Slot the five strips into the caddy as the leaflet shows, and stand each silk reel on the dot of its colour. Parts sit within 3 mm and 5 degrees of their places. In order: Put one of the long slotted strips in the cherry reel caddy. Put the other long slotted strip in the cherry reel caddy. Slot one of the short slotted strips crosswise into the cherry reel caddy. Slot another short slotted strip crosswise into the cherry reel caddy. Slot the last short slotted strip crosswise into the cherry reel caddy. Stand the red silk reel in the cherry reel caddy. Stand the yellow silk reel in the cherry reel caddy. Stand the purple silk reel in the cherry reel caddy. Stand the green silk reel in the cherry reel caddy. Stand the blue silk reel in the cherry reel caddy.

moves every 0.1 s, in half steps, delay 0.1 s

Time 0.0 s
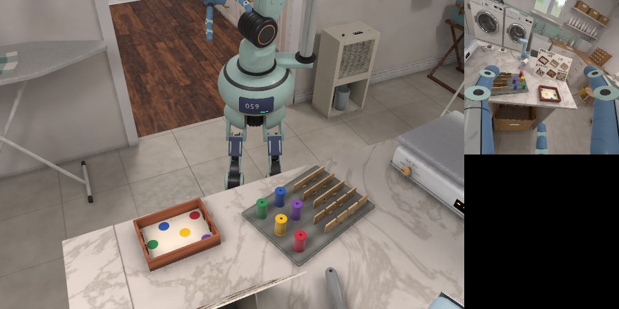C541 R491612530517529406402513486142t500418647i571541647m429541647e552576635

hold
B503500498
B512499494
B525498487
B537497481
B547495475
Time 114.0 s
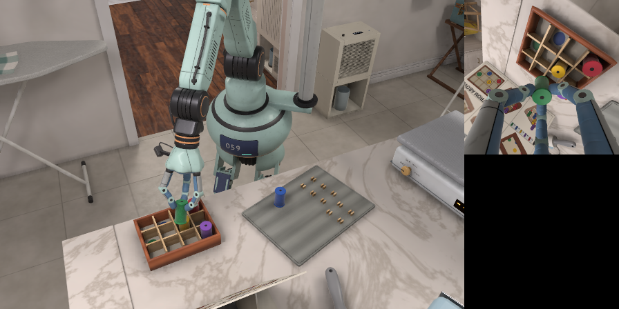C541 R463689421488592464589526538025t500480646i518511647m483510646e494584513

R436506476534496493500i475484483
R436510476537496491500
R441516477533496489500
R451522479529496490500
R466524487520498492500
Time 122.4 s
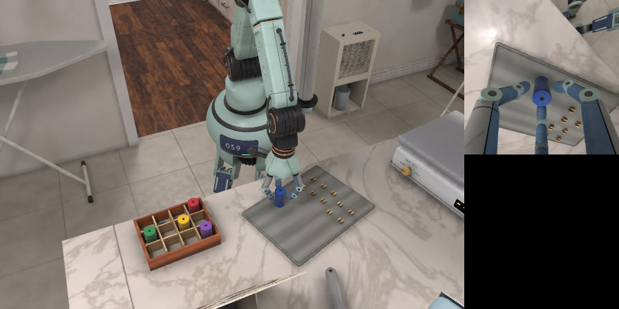C541 R532709450500600500584500554039t500473647i523514647m476514646e515585509

Rt500505500i495497500m504498500
Rt500505500i495497500m504498500
Rt500505500i495497500m504498500
Rt500505500i495497500m504497500
Rt500504498i494496497m505497498
Rt500512494i484490491m516491492
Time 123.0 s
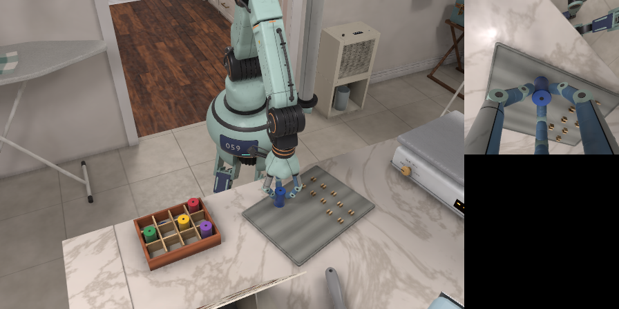C541 R532709450500600500584500554028t500479647i519511648m479512647e514585509

Rt500519489i475485483m525486484
R500498500t500521489i474485482m526485483
R500488500
R498478500498500500500i475486483m525485484
R485466493492500498500
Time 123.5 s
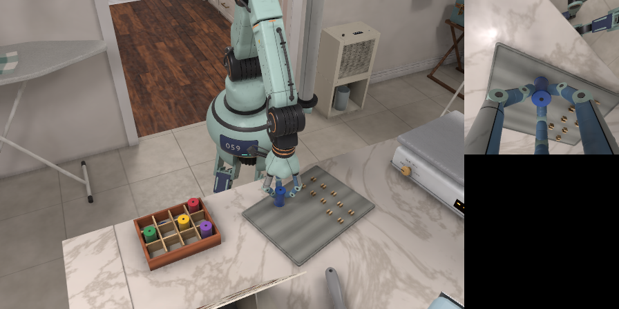C541 R532707450500600500584500554025t500480646i517510646m481511646e514584511

R469458483484500497500
R448462475474502497500
R433472469468502497500
R427478470465502499500
R426484474465504501500
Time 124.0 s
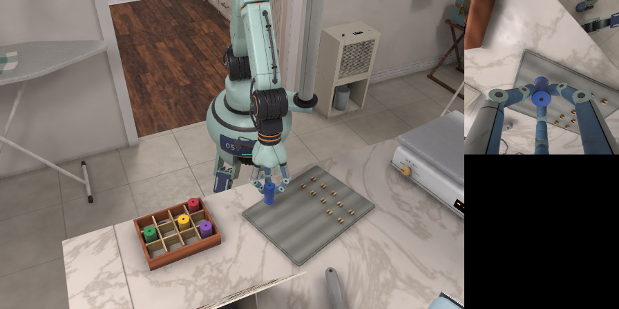C541 R520698444503598479585508552025t500480646i517510646m481511646e508579522

R426486482465504503500
R426488490466504507500
R418490501469504510500
R411490505475506513500
R404490500489506514500
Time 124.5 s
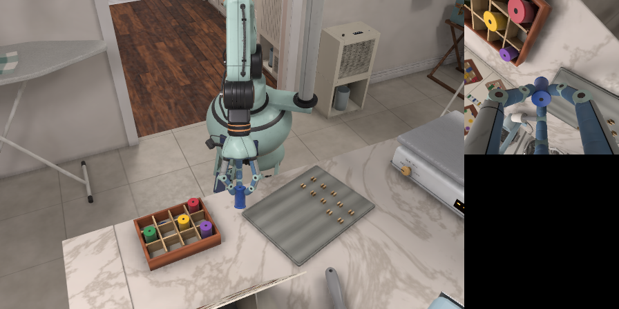C541 R498694440497587451585527544025t500480646i517510646m481511646e503576530

R400492489504506511500
R402494479519506506500
R411494477530506502500
R417496478535504499500
R423498479536504495500
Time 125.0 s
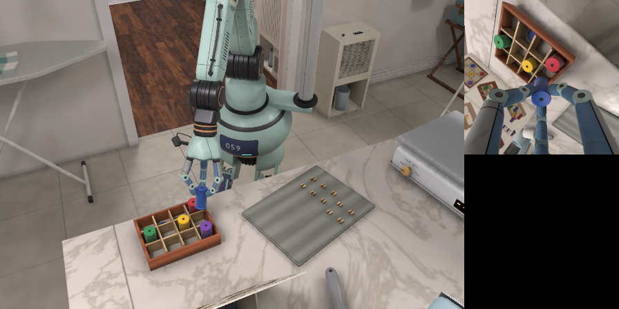C541 R475693437490591459586529543025t500480646i517510646m481511646e499578525

R427500480534504493500
R427502480535504491500
R435508480531502490500
R445512482526502491500
R461514490518502494500
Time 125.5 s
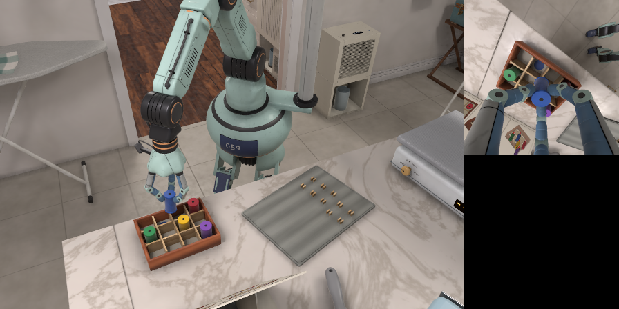C541 R454694432497600493588506547025t500480646i516510646m481511646e486592505

R478514495509500496500
R492512498505500497500
R500510498
R500508498
R500504500500500502500i476485485
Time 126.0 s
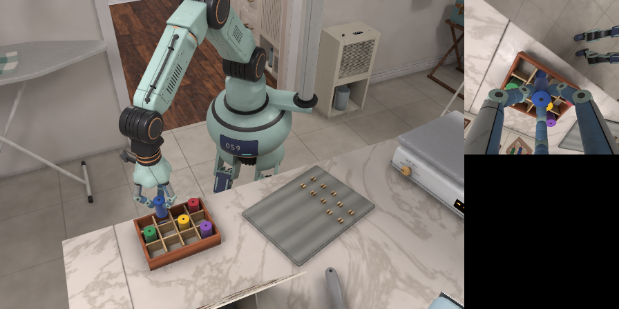C541 R450697431501600500589499546025t500480646i516510646m481511646e483596501

hold
hold
R500510500500500502500
R500522502499500504500
R500534502
